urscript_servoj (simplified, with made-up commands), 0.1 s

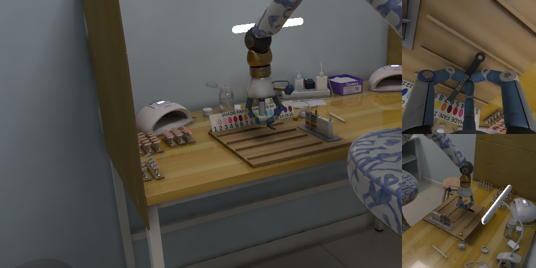R joints -27 43 -2 92 -1 46 -69, 522 211 52, 1 -4 -100, -10 99 -4, 11, tips 0 -16 133, 11 6 132, -9 6 131. Torso joints 473. Base. Camera -647 690 477, 92 -22 -33, -26 -96 -8
servoj([-0.4794, 0.7491, -0.0425, 1.6039, -0.0180, 0.8026, -1.2055])
rq_move(236)
set_thumb([0.000, -0.016, 0.133])
set_index([0.011, 0.006, 0.132])
set_middle([-0.009, 0.006, 0.131])
set_torso([0.473])
set_base([0.000, 0.000, 0.0000])

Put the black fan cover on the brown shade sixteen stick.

servoj([-0.4248, 0.6410, -0.0589, 1.7644, -0.0314, 0.7605, -1.2737])
rq_move(239)
set_thumb([0.000, -0.015, 0.132])
set_index([0.011, 0.006, 0.131])
set_middle([-0.009, 0.005, 0.131])
